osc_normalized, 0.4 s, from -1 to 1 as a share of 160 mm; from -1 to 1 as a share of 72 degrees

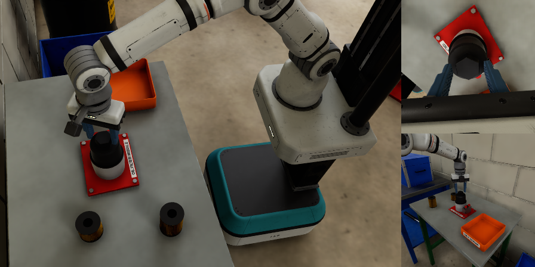R 665 186 160, -1 -1 -100, 92 -40 0, 49. Camera 605 702 906, -19 -54 -82, -98 20 10

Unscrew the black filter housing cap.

[0.002, -0.001, -0.033, 0.000, 0.000, 0.000, 0.10]
